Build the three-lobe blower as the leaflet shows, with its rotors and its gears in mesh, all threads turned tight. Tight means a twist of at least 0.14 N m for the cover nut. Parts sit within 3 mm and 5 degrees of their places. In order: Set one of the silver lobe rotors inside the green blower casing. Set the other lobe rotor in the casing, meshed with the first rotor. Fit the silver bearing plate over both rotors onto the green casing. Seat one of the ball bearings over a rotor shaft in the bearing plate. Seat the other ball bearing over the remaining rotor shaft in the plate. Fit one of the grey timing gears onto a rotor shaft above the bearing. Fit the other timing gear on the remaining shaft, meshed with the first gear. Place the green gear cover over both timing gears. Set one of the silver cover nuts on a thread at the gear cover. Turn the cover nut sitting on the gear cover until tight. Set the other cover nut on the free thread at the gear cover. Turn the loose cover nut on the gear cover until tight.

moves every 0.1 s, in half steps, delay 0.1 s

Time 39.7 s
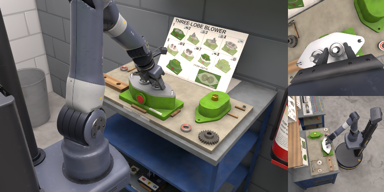C532 R514643501536587533566500425051e464531429

R498500499500500500510
R498500499500500500508
hold
hold
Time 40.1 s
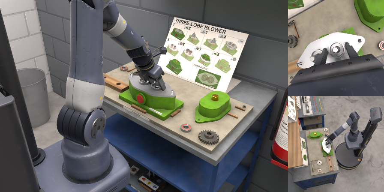C532 R514643501536587532566500425059e464531429

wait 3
R501488498
R500472500
R497448505501500498500
R490432517502500497495
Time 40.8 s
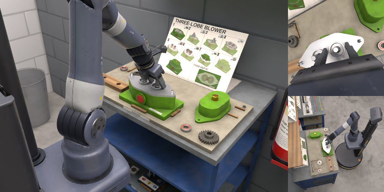C532 R514639501536587532566500425059e462530425

R478442545505500496500
R467470571507502492500
R461498586508504491500
R457518591511504490500
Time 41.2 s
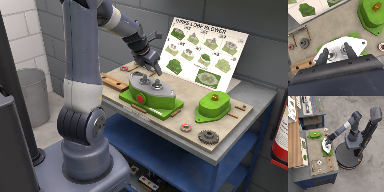C532 R509629510540585535566500425054e460530426

R459528588511504490500
R458528589511506490500
R459526588509508489500
R458526589509508489500
